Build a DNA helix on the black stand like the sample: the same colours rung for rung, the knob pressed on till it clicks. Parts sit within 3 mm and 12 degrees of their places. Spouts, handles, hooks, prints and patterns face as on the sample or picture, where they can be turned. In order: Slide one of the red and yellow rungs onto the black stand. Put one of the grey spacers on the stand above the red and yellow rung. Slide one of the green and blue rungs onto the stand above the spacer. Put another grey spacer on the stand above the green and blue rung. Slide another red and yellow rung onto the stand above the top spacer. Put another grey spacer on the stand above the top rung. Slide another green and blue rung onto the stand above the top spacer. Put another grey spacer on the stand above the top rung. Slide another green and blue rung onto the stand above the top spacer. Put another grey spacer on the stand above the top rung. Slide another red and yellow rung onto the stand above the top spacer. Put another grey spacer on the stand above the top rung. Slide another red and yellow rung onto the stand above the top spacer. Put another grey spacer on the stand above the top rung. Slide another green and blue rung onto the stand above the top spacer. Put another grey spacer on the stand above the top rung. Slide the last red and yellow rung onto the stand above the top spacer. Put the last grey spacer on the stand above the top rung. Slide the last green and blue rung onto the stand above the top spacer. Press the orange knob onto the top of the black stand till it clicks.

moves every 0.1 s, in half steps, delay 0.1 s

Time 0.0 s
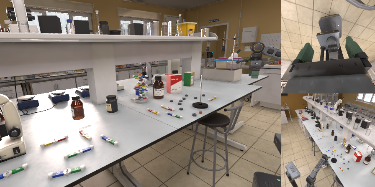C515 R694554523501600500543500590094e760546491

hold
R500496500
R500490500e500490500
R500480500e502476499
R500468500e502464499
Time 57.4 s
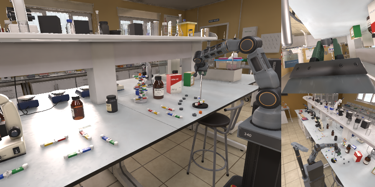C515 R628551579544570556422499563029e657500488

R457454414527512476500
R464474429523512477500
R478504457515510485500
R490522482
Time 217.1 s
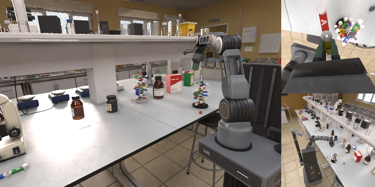C515 R599539542485599508551501586017e609500454

B436500503
B440500504
B445500505
B454500504
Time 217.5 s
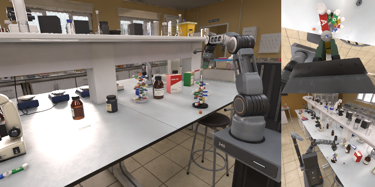C515 R622539555485599508550501587017e633500467

B463500503
B473500502
B484500501
hold
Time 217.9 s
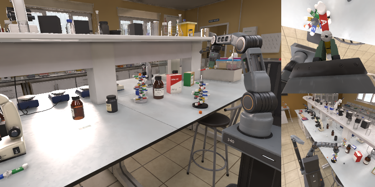C515 R636539563485599508549501587017e647500475

hold
hold
hold
hold
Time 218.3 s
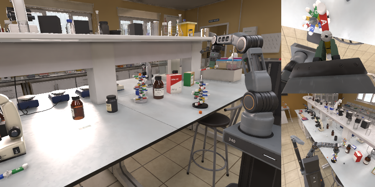C515 R637539563485599508549501587017e648500476

hold
R490504494503500505500
R478508487506500510500
R460516475511500519500
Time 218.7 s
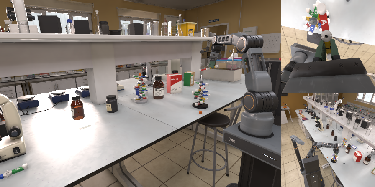C515 R636539563484598509549501587017e648499475

R445522467513500525500
R445528467512500523500
R454530474511500519500
R473528486507500512500
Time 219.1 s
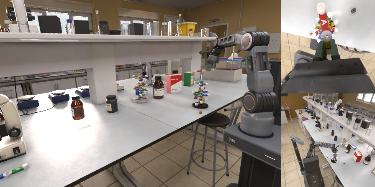C515 R626544557469594516549501587017e648496465

R490524495
R499514498499500503500
R500506500
hold
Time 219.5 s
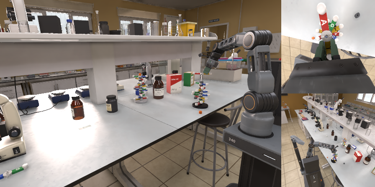C515 R622549555463591519549501587017e648495462

hold
hold
R500502500
R500506500
R500510500
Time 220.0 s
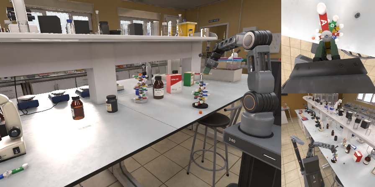C515 R623549555463591519549501587017e648495462

R500510500
R499510498
R499512498
R502514499
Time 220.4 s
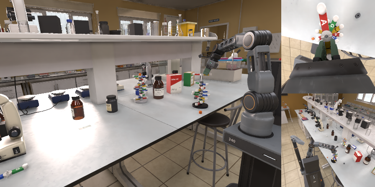C515 R622551556463591520549501587017e648495462

R503510501
hold
hold
hold
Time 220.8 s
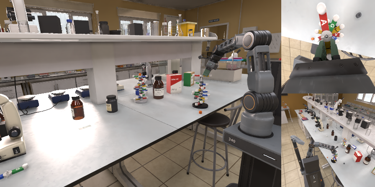C515 R622553556463591519549501587017e648495463

R502510499
R502520499
R502532499
R502536499
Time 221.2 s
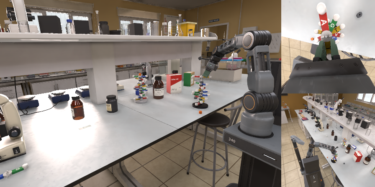C515 R622556556463591519549501587017e648495463

R502530499
R500520500
R500512500
R502508499502500499518
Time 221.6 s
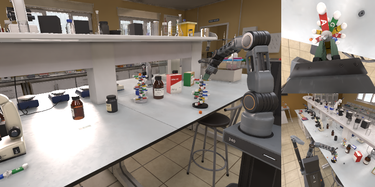C515 R622561556463591519549502587017e648495464

R502504499
R502502499500500500500
R500500500
hold
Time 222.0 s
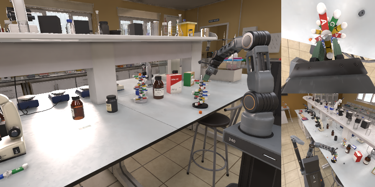C515 R622562556463591520549501587033e648495464

hold
hold
hold
R512486493498506497515
R525472487496516493500
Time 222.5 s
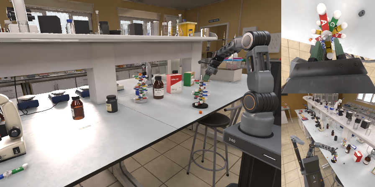C515 R622562555463591519549501587035e648496464

R529462490490532487500
R524462497483548480500
R512462509479558477500
R501462518476562479500
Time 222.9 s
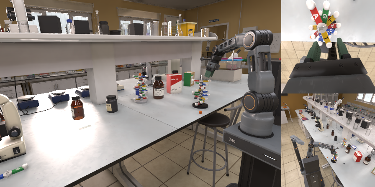C515 R628554554480596519571501570050e648495461

R491468524475566485500
R485476530474570488500
R481486527473572490500
R480492526471572494500
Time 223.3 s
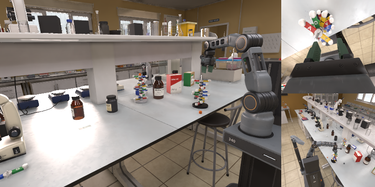C515 R626547559498600506596500527050e644498472

R478498525469574500500
R475502524472574503500
R472506524471572506500
R470508525471572510500
